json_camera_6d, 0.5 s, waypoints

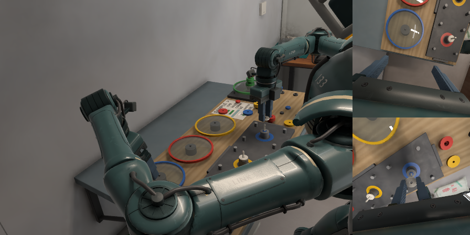R 310 -6 998, 12 87 48, 80 -37 48, 25. L -102 125 730, 28 71 65, 80 20 -56, 110. Base. Camera 1478, -12 -87 -48
{"right": {"position": [0.310, -0.006, 0.998], "rotation": [-0.592, -0.326, 0.737, 0.798, -0.370, 0.477], "gripper": 0.025}, "left": {"position": [-0.102, 0.125, 0.730], "rotation": [0.525, -0.677, 0.516, 0.804, 0.196, -0.561], "gripper": 0.110}, "base": [0.000, 0.000, 0.000]}

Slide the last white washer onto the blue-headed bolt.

{"right": {"position": [0.312, 0.017, 1.012], "rotation": [-0.592, -0.327, 0.737, 0.798, -0.370, 0.477], "gripper": 0.000}, "left": {"position": [-0.102, 0.126, 0.730], "rotation": [0.525, -0.677, 0.516, 0.804, 0.196, -0.561], "gripper": 0.110}, "base": [0.000, 0.000, 0.000]}
